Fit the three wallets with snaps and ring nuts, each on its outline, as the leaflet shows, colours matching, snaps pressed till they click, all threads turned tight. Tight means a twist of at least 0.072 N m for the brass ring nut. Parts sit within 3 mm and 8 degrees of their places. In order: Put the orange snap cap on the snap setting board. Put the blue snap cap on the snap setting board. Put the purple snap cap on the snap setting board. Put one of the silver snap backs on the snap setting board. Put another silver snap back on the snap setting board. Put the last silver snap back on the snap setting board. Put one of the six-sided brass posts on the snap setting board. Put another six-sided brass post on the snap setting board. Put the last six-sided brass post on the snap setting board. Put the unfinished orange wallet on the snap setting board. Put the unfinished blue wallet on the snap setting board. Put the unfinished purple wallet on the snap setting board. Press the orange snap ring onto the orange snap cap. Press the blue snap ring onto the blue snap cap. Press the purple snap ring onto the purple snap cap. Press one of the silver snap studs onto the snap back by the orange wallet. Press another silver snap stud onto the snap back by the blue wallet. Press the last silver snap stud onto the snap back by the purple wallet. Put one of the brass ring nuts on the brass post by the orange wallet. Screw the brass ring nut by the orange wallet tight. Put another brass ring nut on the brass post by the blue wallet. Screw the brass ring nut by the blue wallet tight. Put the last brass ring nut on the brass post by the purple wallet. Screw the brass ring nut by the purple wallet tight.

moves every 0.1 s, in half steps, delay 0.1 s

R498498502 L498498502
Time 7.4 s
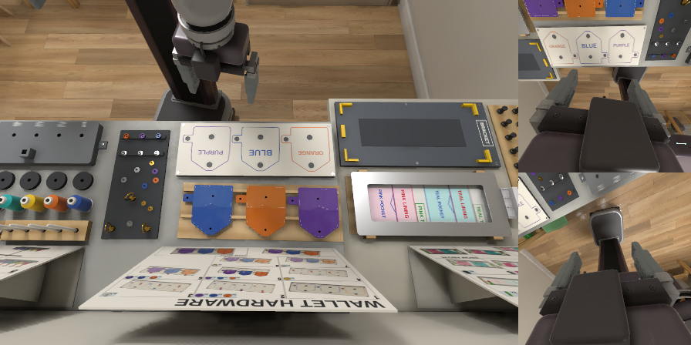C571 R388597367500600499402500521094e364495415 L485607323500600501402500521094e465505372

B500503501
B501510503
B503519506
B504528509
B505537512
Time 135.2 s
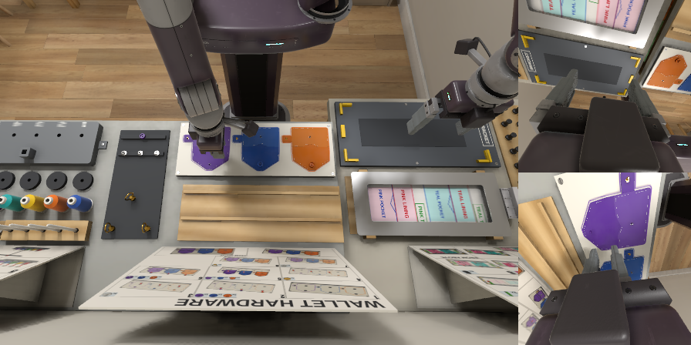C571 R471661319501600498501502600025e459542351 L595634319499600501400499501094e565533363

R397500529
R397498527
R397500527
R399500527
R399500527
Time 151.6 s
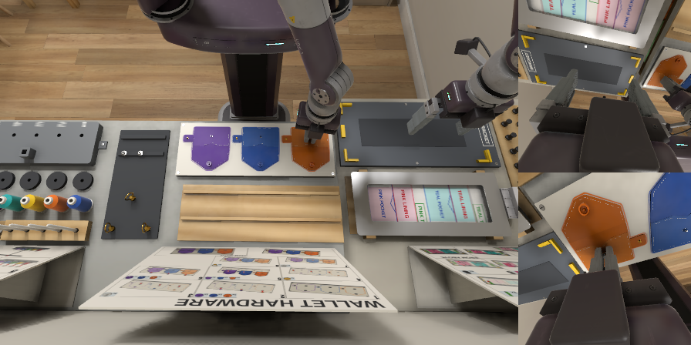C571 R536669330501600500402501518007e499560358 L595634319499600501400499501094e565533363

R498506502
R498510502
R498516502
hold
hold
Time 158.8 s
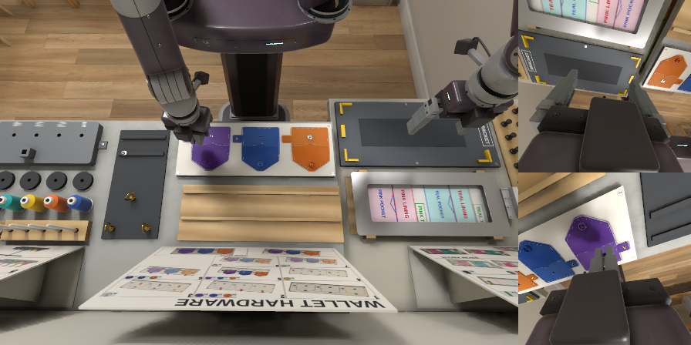C571 R468661325499600499402499518007e462540354 L595634319500600501400500501094e565533363

R603500517
R601500517
R599502517
R587512516
R571524512
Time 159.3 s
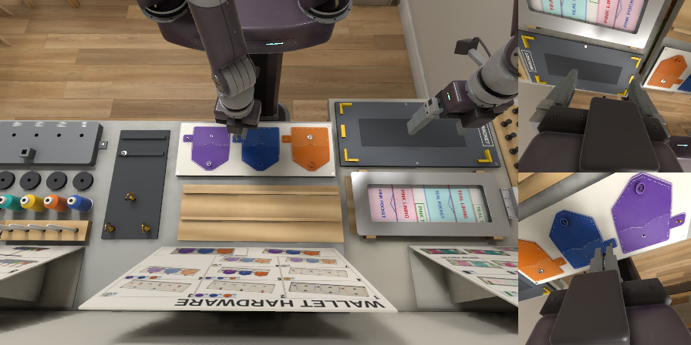C571 R495661330499600499402499518007e477544357 L595634319500600501400500501094e565533363

R542530508
R514528503
R500516502
hold
hold
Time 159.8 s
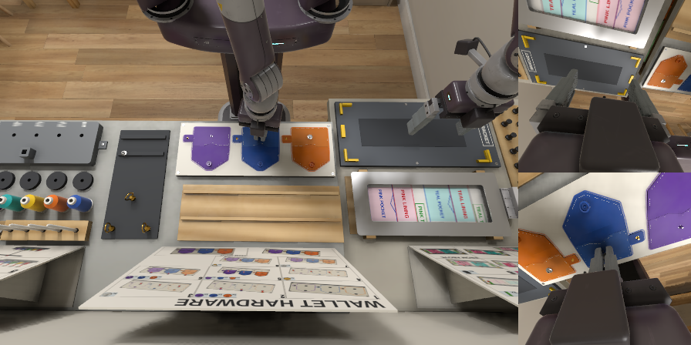C571 R502667331500600500402500518007e482548356 L595634319500600501400499501094e565533363

hold
hold
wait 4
R498502500
R496504498498498498500
R496504498
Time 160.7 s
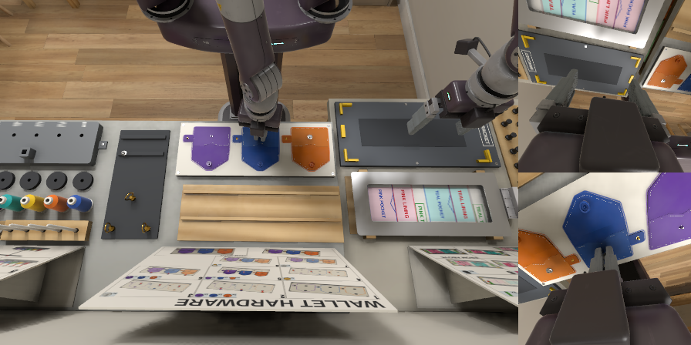C571 R503668331500600500402500518007e482549355 L595634319499600501400499501094e565533363

R498504500
R500506502
R498506502
R498502502
hold
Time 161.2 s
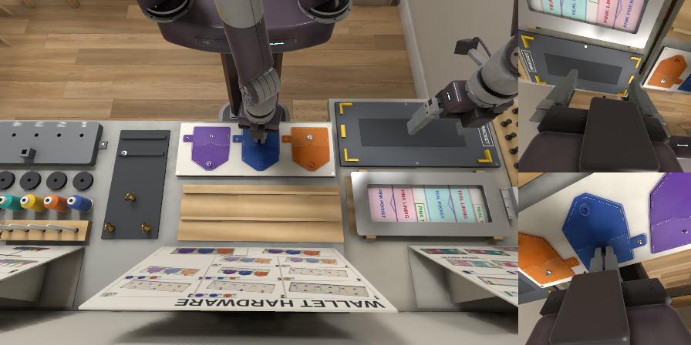C571 R502669330501600499402501518007e482550354 L595634319499600501400499501094e565533363

hold
R498504502
R498508502
R498512502
R498516502
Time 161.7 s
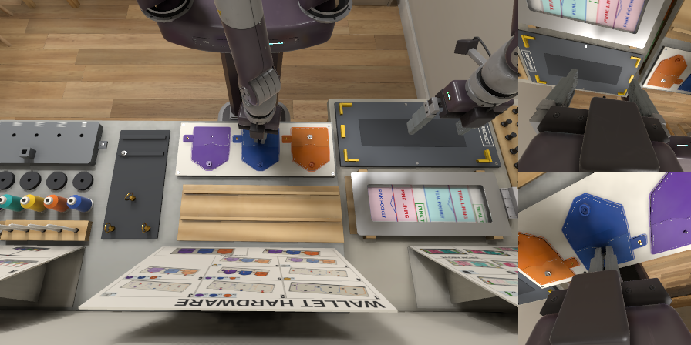C571 R502670330501600499402501517007e482550354 L595634319499600501400499501094e565533363

R498516502
hold
R498510502
R498504502
R498502502
R498498502
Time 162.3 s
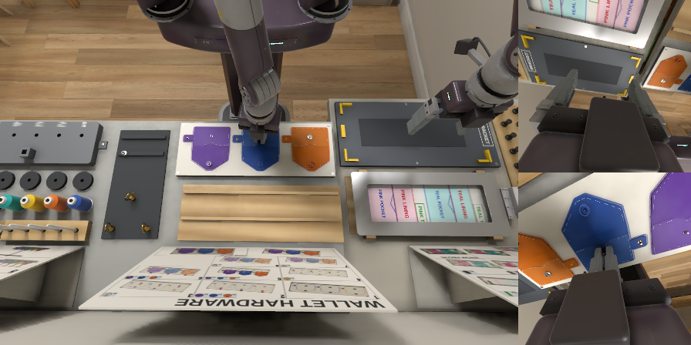C571 R502670330501600499402501518007e482550354 L595635319499600501400499501094e565533363

hold
hold
R498498502500500500510
R498498502500500500508
hold
hold
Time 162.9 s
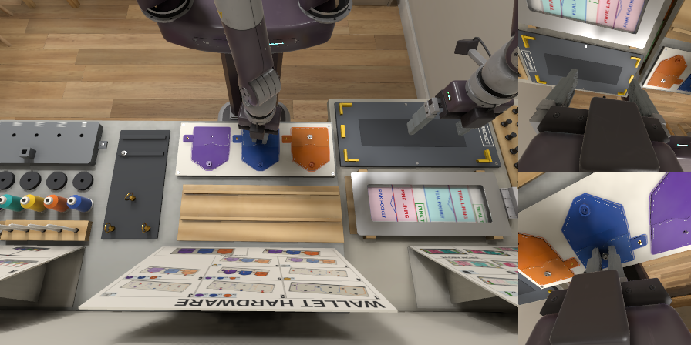C571 R502670330501600499402501518015e482550354 L595634319499600501400499501094e565533363

R498496502
R496482502
R490468501
R460460497
R426460492500500500497
R403474490
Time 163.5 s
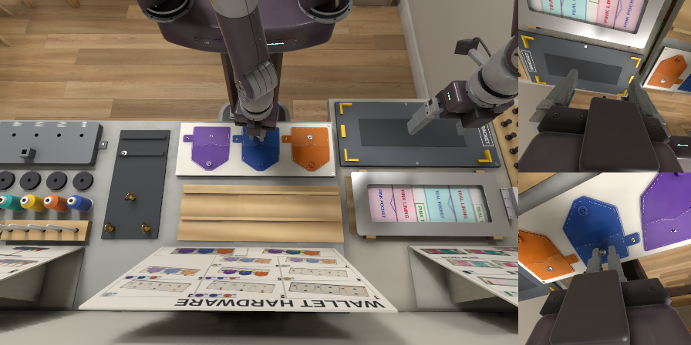C571 R494662329502600499402502517012e475543356 L595634319499600501400499501094e565533363

R391490489
R389498488
R389498486
R387498486
R387500488
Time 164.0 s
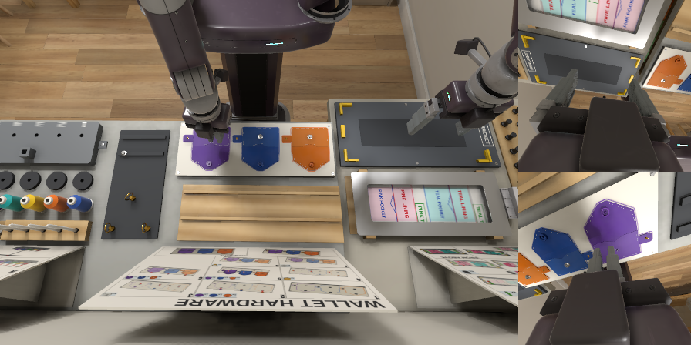C571 R465661325502600499402502517012e457540353 L595634319499600501400499501094e565533363

R387502488
R389500488
R387500488
R387500488
R387500488
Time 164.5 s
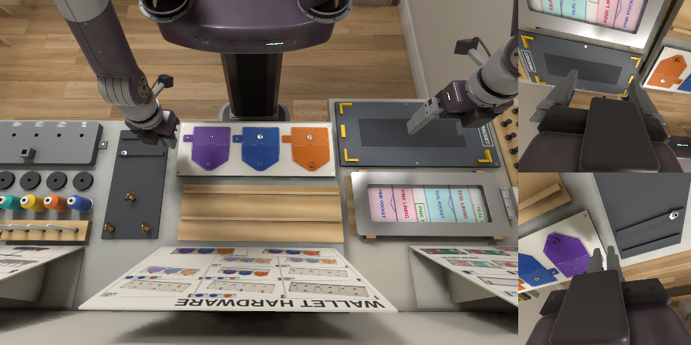C571 R435661321502600499402502517012e438541352 L595634319499600501400499501094e565533363

R389498486
R397500489
R409502490
R438508495
R470514497
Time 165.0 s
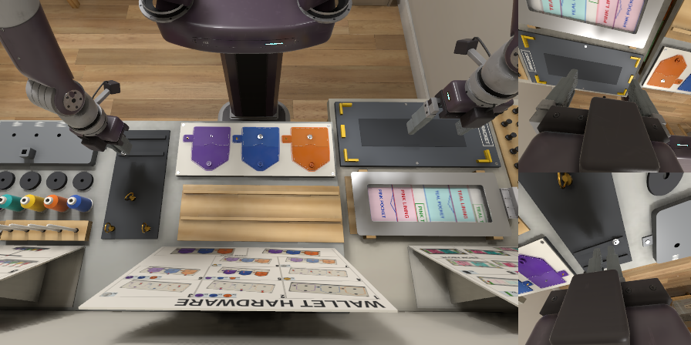C571 R412661318501600499402501517012e424544351 L595634319499600501400499501094e565533363

R490510499
hold
hold
hold
R500508504
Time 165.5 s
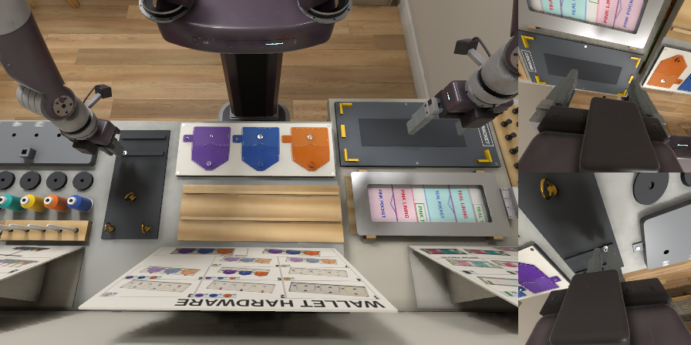C571 R410663318500600499402500517012e423546350 L595634319500600501400499501094e565533363

R500516504500502502500
R500524504
R502526502
R500522502
R500514502
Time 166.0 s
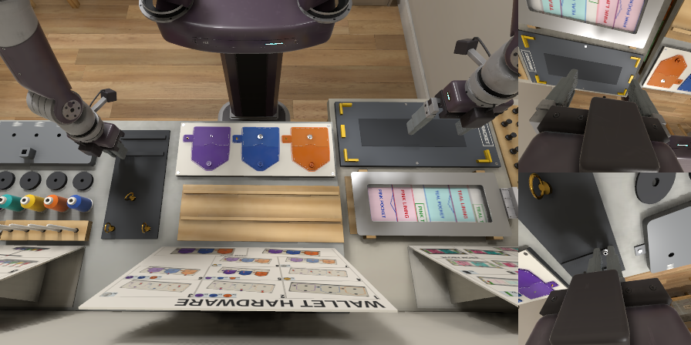C571 R410669318499600499402499518012e422550347 L595634319500600501400500501094e565533363

R500508502
R500504502
hold
hold
R500498502500500500488
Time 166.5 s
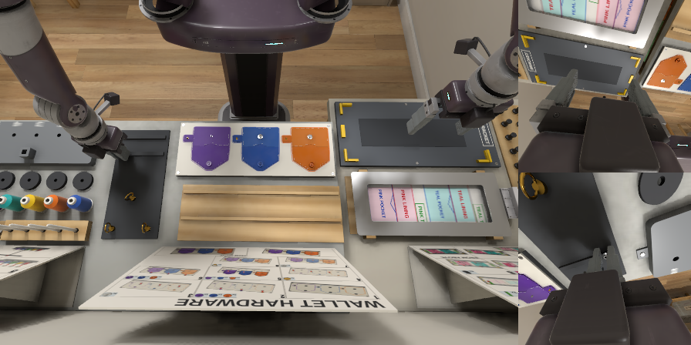C571 R410671318499600499402499518012e422551347 L595634319500600501400500501094e565533363

hold
hold
R500502502
hold
hold
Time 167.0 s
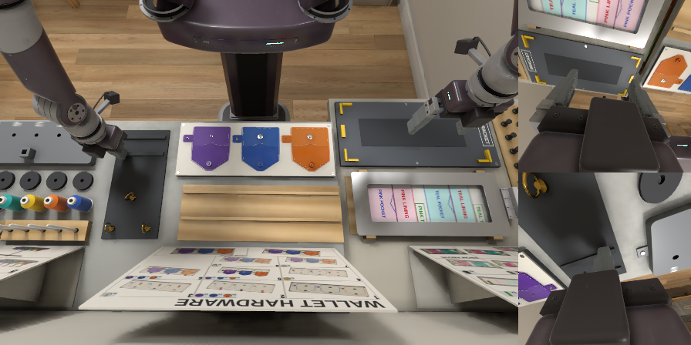C571 R410670318499600499402499518000e422550347 L595634319499600501400499501094e565533363

hold
hold
R498498502500500500520
hold
hold
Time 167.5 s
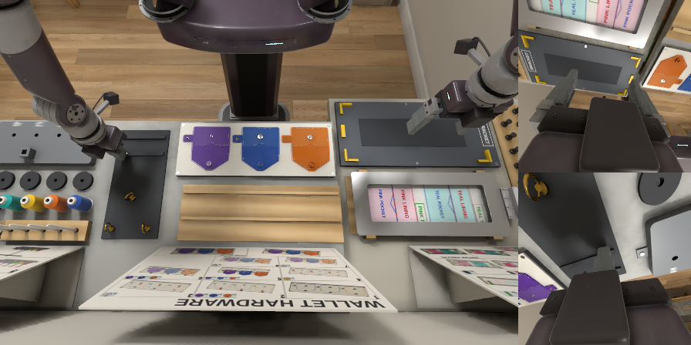C571 R410670318499600499402499518000e422550347 L595634319500600501400500501094e565533363

hold
hold
hold
hold
R500490502
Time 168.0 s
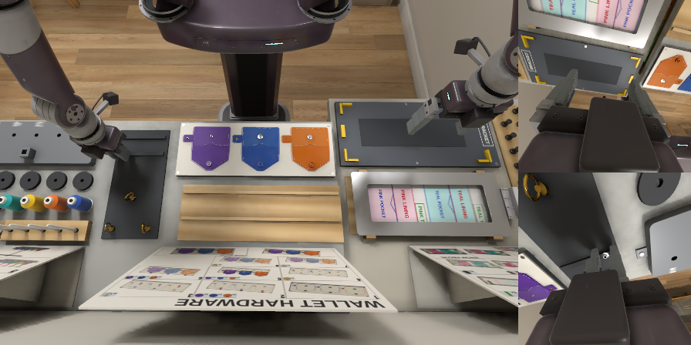C571 R410670318499600499402499518020e422550347 L595634319500600501400500501094e565533363

R500478502
R500462504
R499452506500500500492
hold
R500498502
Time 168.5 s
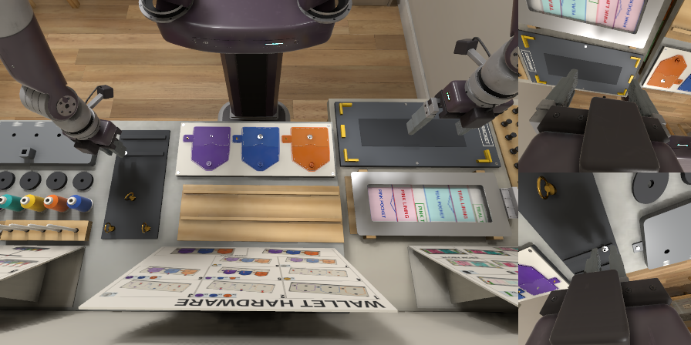C571 R409661318499600499402499518012e424544351 L595634319500600501400500501094e565533363

R500510502500500498500
hold
hold
R500498502
hold
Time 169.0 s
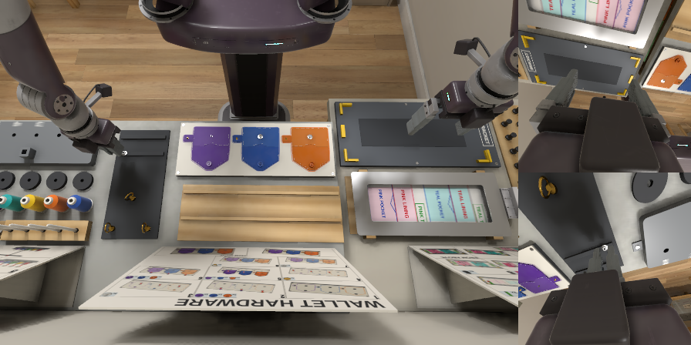C571 R410663318500600499402500518012e424545350 L595634319500600501400500501094e565533363

R502506500
R502516500
R502524500
R500526500
R500522502
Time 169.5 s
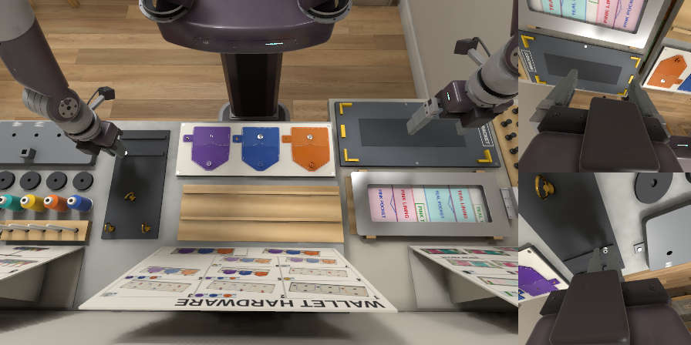C571 R410667318500600499402500518012e423549348 L595634319500600501400500501094e565533363

R500516502
R500510502
R500504502
hold
R500500502
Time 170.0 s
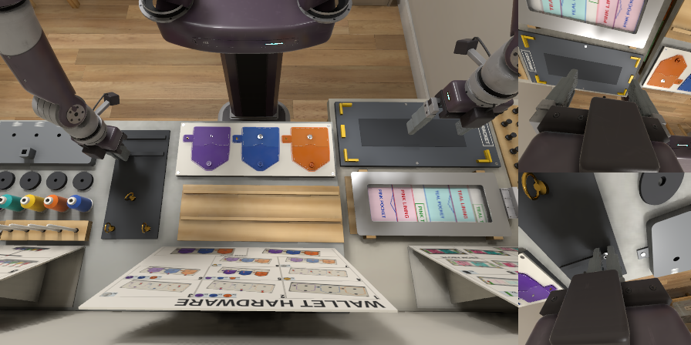C571 R410670318500600499402500518012e422551347 L595634319500600501400500501094e565533363

R500500502500498500488
hold
hold
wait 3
R500484502
R506468503
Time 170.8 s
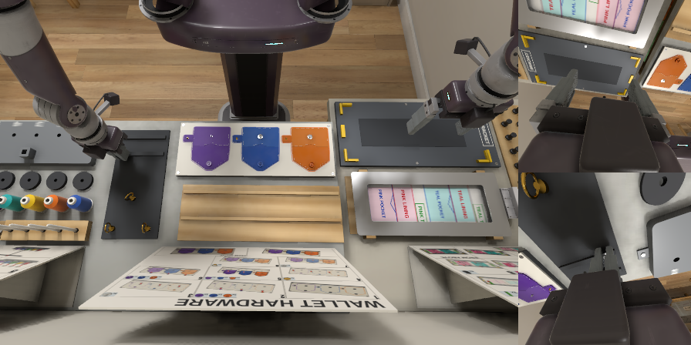C571 R410670318500600499402500517007e422550347 L595634319500600501400500501094e565533363

R531458509
R559458517
R582470521
R594486522
R598496525
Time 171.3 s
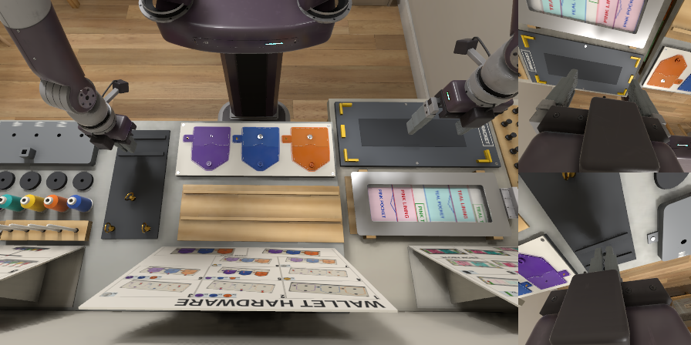C571 R424661321499600499402499518007e434541352 L595634319500600501400500501094e565533363

R600500525
R600500525
R600500525
R600500527
R598502525
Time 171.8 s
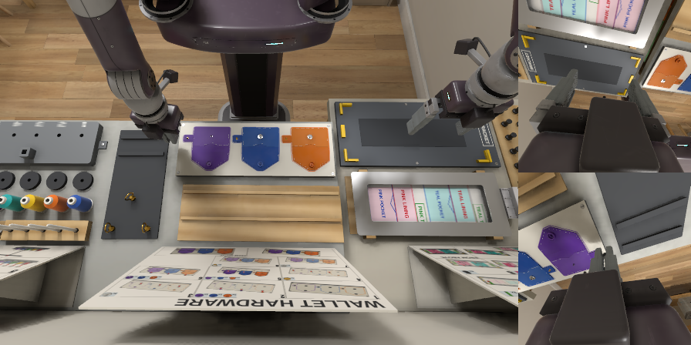C571 R454661328499600499402499517007e451539354 L595634319500600501400500501094e565533363

R584510521500500498500
R569520518
R539526511
R513526507
R500516504
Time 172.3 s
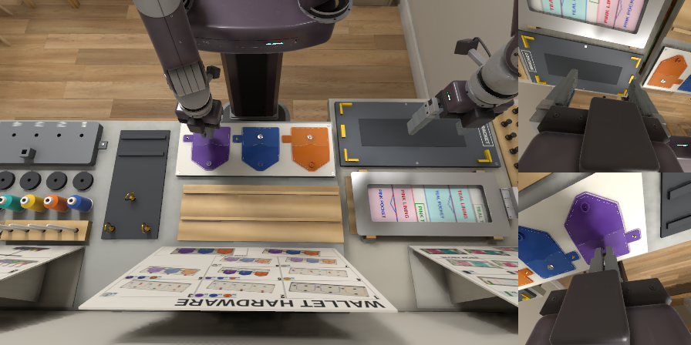C571 R469666331500600499402500517007e461543353 L595634319499600501400499501094e565533363

R498506502
hold
hold
hold
hold
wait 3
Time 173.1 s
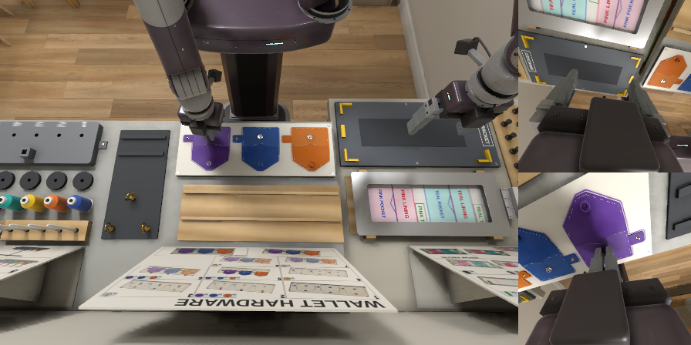C571 R469667331500600499402500517007e462544352 L595634319499600501400499501094e565533363

R498500500
R496504496500502498500
R496506498
R498506500
R500506502
R500506502
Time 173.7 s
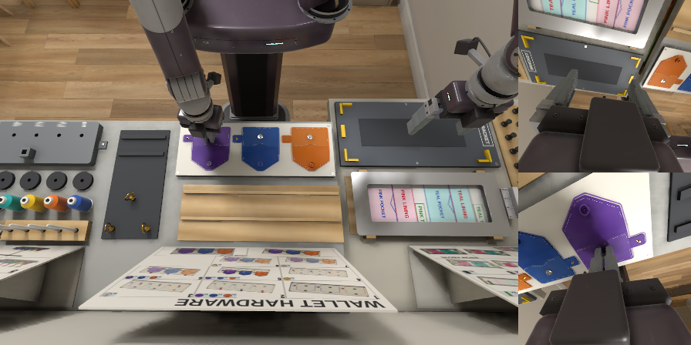C571 R468669331501600500402501518007e461545351 L595634319499600501400499501094e565533363

hold
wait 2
R498502502
R498506502
R498512502
R498516502
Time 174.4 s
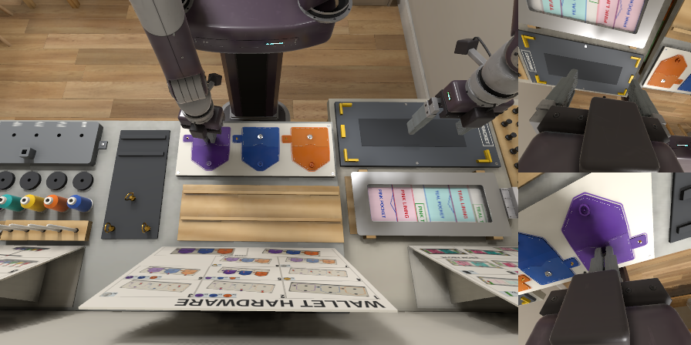C571 R469670330501600499402501518007e462546350 L595634319499600501400499501094e565533363

hold
hold
R498510502
R498504502
R498500502
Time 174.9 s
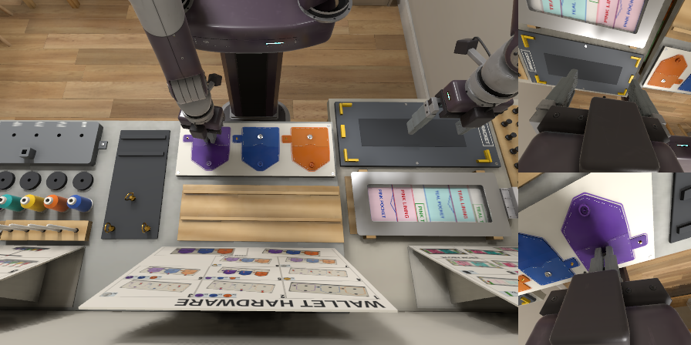C571 R469670330501600499402501518007e462546350 L595635319499600501400499501094e565533363

R498498502
hold
hold
hold
R500498502500500500510
R500498502500500500508
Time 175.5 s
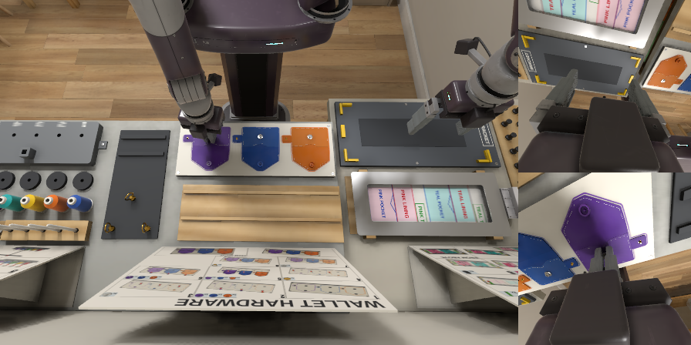C571 R469670330501600499402501518017e462546350 L595634319499600501400499501094e565533363

hold
hold
R498492502
R496478502
R485464489
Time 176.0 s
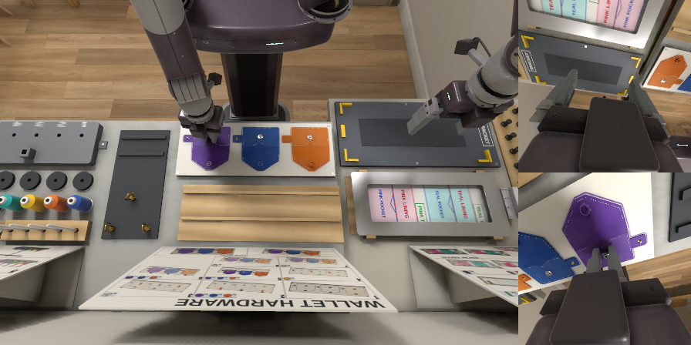C571 R468668330501600499402501518015e461544351 L595634319499600501400499501094e565533363

R467456467
R448462449500496500500
R433476436500494500500
R428490430500494500500
R426498425500494502500
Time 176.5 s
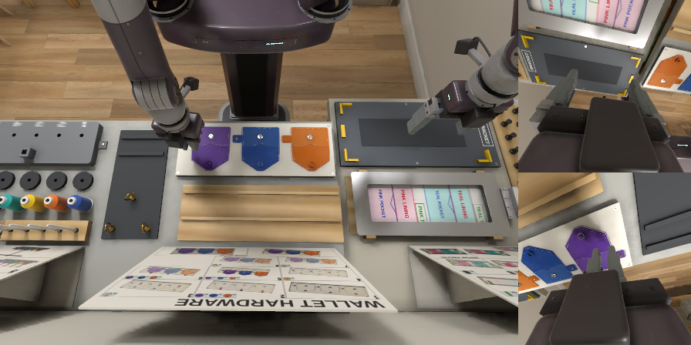C571 R455660316502600499401502515015e450542350 L595634319499600501400499501094e565533363

R426500425500492502500
R426500427500492502500
R426500427498494502500
R426500427498494502500
R426500427498492502500
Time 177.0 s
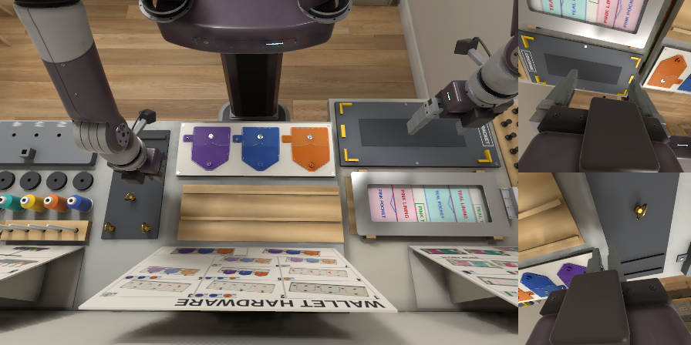C571 R435660296501600500400501509015e439549341 L595634319499600501400499501094e565533363

R426500425498492502500
R426500425500492502500
R426500427500492502500
R432500432498494502500
R437500436496496504500
